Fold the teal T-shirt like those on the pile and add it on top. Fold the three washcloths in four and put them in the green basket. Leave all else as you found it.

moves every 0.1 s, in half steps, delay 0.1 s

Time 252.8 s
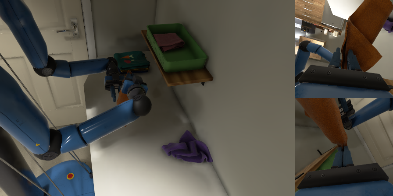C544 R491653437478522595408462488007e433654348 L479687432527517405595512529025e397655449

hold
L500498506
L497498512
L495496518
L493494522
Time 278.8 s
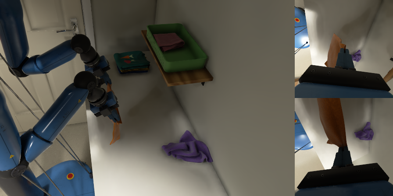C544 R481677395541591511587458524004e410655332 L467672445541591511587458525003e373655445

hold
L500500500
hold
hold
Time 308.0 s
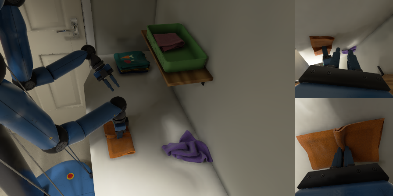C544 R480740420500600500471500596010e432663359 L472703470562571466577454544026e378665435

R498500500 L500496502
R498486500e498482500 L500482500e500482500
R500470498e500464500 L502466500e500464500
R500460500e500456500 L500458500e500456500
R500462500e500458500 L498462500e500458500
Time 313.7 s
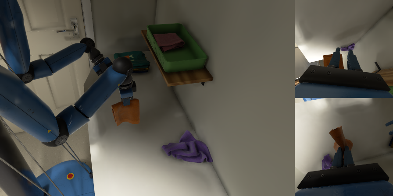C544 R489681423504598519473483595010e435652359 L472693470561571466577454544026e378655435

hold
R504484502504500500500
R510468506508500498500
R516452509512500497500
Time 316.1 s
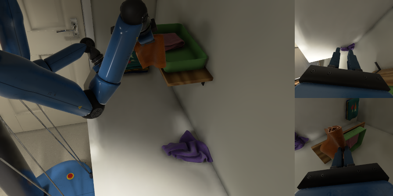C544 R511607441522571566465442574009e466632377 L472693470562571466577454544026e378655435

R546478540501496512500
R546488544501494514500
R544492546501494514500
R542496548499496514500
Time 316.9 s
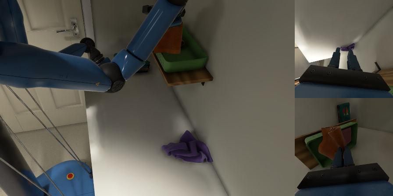C544 R530603462501574568473435571009e481610387 L472693470562571466577454544026e378655435

R529510559500496508500
R525512559500498508500
R523516561500498508500
R517522561500496508500
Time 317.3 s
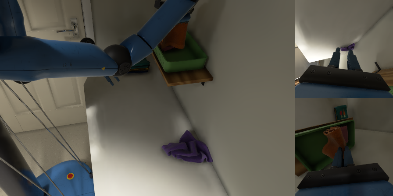C544 R536605475493574567476434571009e484596393 L472693470561571466577454544026e378655435

R511528557498498508500
R506528544498498506500
R501522530500498504500
R499512514500500502500
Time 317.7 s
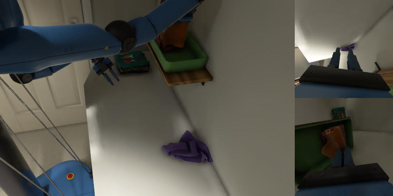C544 R539611486487574566478433571009e486581398 L472693471561571466577454544026e378655435

R500504502
hold
hold
hold
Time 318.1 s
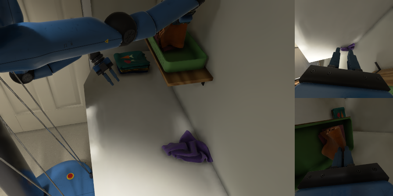C544 R539612487487574566478433571009e486580398 L472693470561571466577454544026e378655435

hold
hold
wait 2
R498504506502500502500
R495508514506500502500
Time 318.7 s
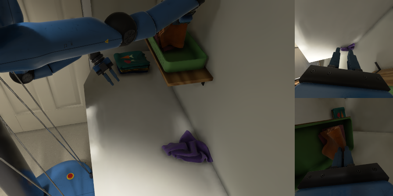C544 R538613488486574566478433571009e486579398 L472693470561571466577454544026e378655435

R493512520510500502500
R493520520512500503500
R498524506506500502500
R502524490500500500500
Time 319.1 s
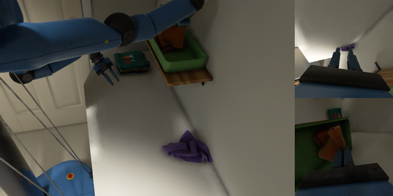C544 R537617491485569571480428566009e485581398 L472693470561571466577454544026e378655435

R507522476494500498500
R509522468492500498500
R509516468492500500500
R509516468490500500500
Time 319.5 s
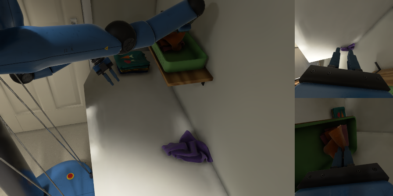C544 R539621485486573567479432570009e486586396 L472693470561571466577454544026e378655435

R509514468488500497500
R509516468488500495500
R509516468488500497500
R510516466488500497500
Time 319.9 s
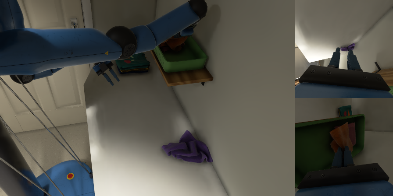C544 R542625478487579561477438575009e486589394 L472693470561571466577454544026e378655435

R509516468488500497500
R507520468488500499500
R507520470488500499500
R507522470488500497500
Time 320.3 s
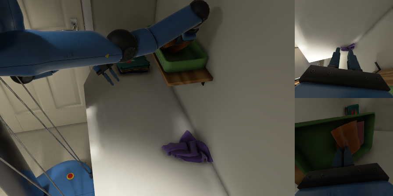C544 R544630471489584553476446581009e487590393 L472693470561571466577454544026e378655435

R507522472490500498500
R507524474490500498500
R507526476492500498500
R505526476492500498500
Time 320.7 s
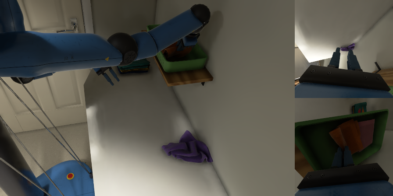C544 R545635466490587548476451584009e487593391 L472693470561571466577454544026e378655435

R505520480494500498500
R503514488496500500500
R500508494
R500502498498500500500
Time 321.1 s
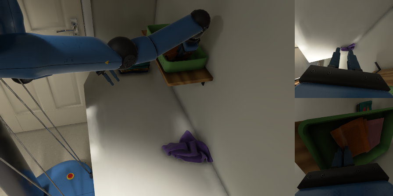C544 R546638463490589545475454585009e487594390 L472693470561571466577454544026e378655435

hold
hold
hold
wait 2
R500502496498500498500
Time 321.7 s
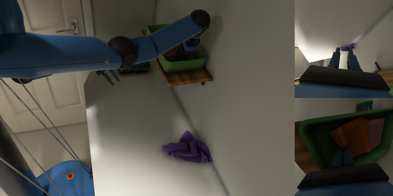C544 R546638463490589544475455586009e487594390 L472693470561571466577454544026e378655435

R504504492
R507508486494500498500
R509512482492502498500
R509512480490502498500
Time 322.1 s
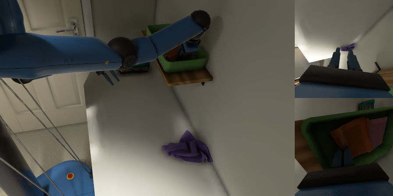C544 R547640460492591542475458587009e487594390 L472693470561571466577454544026e378655435

R509512480486500495500
R507508484486500495500
R505506488490500498500
R502502492494500498500
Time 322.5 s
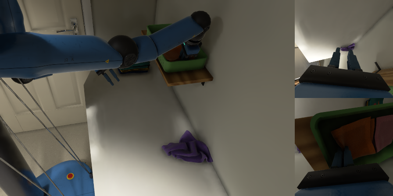C544 R549642457495594534474466590009e488592391 L472693470561571466577454544026e378655435

hold
hold
hold
R500502500500500502515
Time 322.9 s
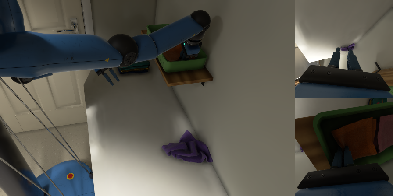C544 R549642456495595532474468591009e487593391 L472693470561571466577454544026e378655435

R500504500
R500500500
R500496502
R498494506
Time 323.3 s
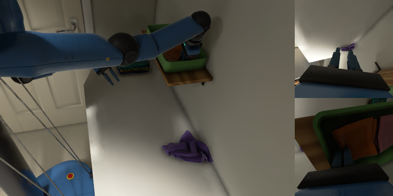C544 R550643456494594532474467591009e488591391 L472693470561571466577454544026e378655435

R498492506
R500490504
R500488502
R498484500500500498500
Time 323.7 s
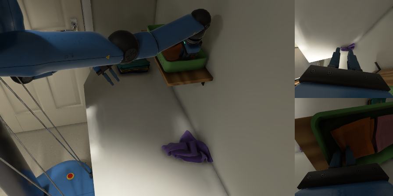C544 R549641457494594532474467591024e488589392 L472693470561571466577454544026e378655435

R498478498500500496500
R496470494500500496500
R494462492500502494500
R492460490502502490500
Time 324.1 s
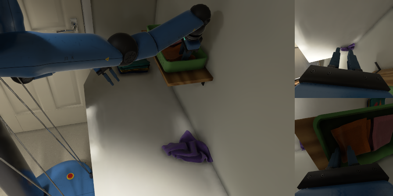C544 R549635457497595532473468591024e486594391 L472693470561571466577454544026e378655435

R490460492503502488500
R488460489505502488500
R486462489507502488500
R485464487507502486500
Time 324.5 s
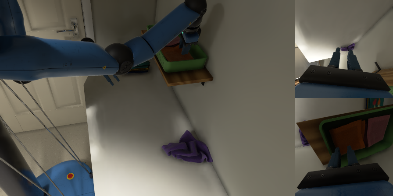C544 R547626454506593535472468590024e483603389 L472693470561571466577454544026e378655435

R483464487507502486500
R486470491506502490500
R490480494504500492500
R496490498
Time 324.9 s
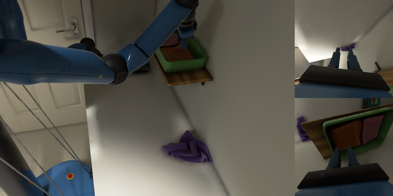C544 R544619452516590540470466589024e480609388 L472693470561571466577454544026e378655435

hold
hold
R500500500
R500500496
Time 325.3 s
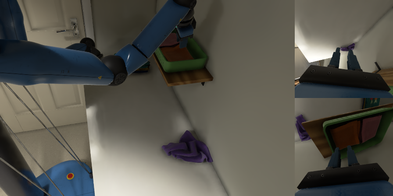C544 R543619452516590540470466589024e480609388 L472693470561571466577454544026e378655435

R503500484498496498500 L498492500498500500500
R505500470496488494503 L498486500496500500500
R510500452494480490500 L498478500496500500500
R513502439493476488504 L498474502494500502500
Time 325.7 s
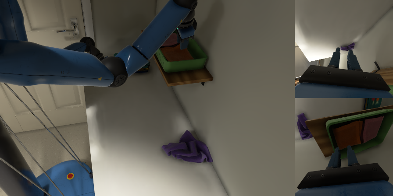C544 R544619447517590540463469587024e481611385 L472691471561571465577455545026e379655435

R513504435493474488500 L498472502494500502500
R515504435493474488505 L498470502494500500500
R517510437493472488500 L498472502494500502500
R519518439495472486500 L496474502494500502500
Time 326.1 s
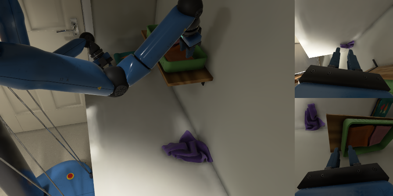C544 R548620433518591538443478579029e483616378 L471685471561569462577458547026e381656437

R521528439495474488500 L498472502494500500500
R523532439493474488500 L498472502494500500500
R523536441493472488500 L498474502494500502500
R523540445495472488500 L498474502494502502500
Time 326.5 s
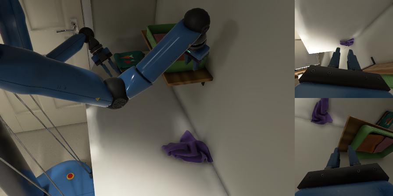C544 R552626419519591538426488566029e483621369 L470679472561568459578461549026e382656438

R522548453494476490500 L498474502494502500500
R522556463492480492500 L498476504494502500500
R517564475494482494500 L498476502494502500500
R515566485496484494500 L498478502
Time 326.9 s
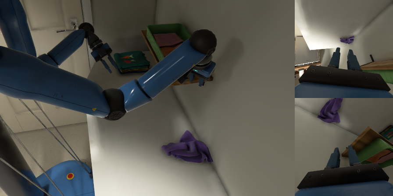C544 R557638410519591537415496552029e481625364 L470673472560566455578463550026e385656441

R512554491496488496500 L498484502498500500500
R508538494496492498500 L500488502498500500500
R504520496 L500494500
hold
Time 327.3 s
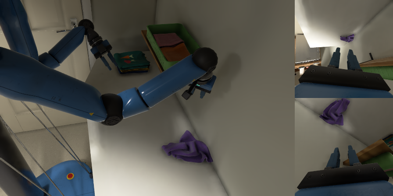C544 R560649408518591536410500544029e480627362 L470670472560565454578464551026e386656442

hold
hold
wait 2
R498504500 L500504500
R498514500e498514500 L500514500e502514502
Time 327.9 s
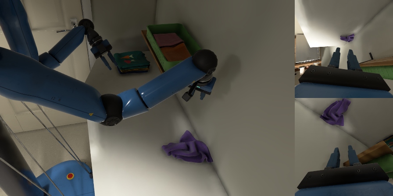C544 R560649408518591536411500545029e480627362 L470670472560565454578464550026e385656441

R500524500e500526500 L498524500e502528502
R500532500e502536500 L498532500e502536502
R500538500e500540500 L500538500e502540502
R500548500e498544500 L500548500e500542500
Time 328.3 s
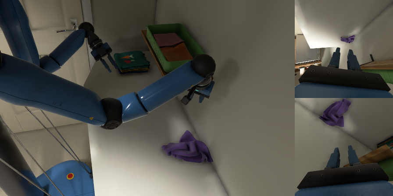C544 R560655408518591536411500545029e480634362 L470677472560565453579464550026e385663441

R500552500e496546500 L500552500e500542500
R500548500e498544500 L500548500e500542500
R500542500e498542500 L500542500e502542502
R500540500e500542500 L500540500e502540502
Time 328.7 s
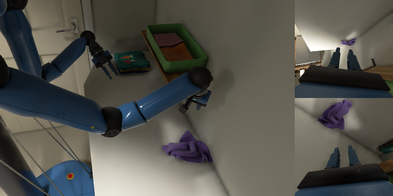C544 R560666408518592536411500545029e480644362 L470688472560565453579464550026e385673441

R500540500e500542500 L500540500e502540502
R500538500e500540500 L500538500e502540502
R500538500e500540500 L498538500e502540502
R500540500e500542500 L498540500e500540500
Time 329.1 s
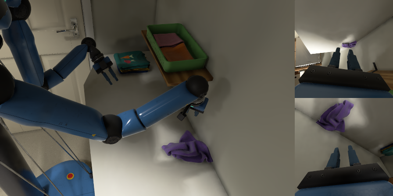C544 R560675408518591536411500545029e480653362 L470697472560565453579464550026e385682441

R500538500e500542500 L500540498e502542502
R498542500e500544500 L500542498e502542502
R500544500e498544500 L500542500e502542502
R500542500e500542500 L500542500e502542502
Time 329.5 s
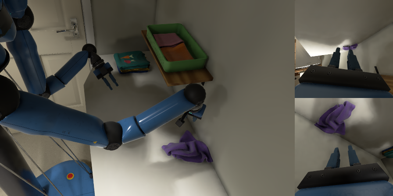C544 R560685408518591536411500545029e480663362 L470706472560565453579464550026e385692441

R500540500e500542500 L500542500e502542502
R500540500e500542500 L498540500e502542502
R500542500e500542500 L498542500e502542502
R498542500e498542500 L500542500e502542502
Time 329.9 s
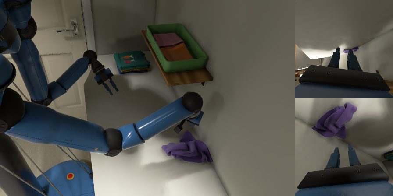C544 R560696408518591536411500545029e480672362 L470717472560565453579464550026e385701441

R498540500e498542500 L500540500e502540502
R500538500e500540500 L500538500e502540502
R500534500e502538500 L500534500e502540502
R500524500e504534500 L500524500e504538504
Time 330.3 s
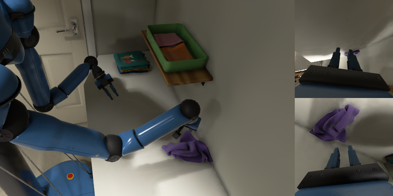C544 R560703408518591536411500545029e480681362 L470725472560565453579464551026e385710441

R500514500e502522500 L498514500e504524504
L498506500
hold
hold
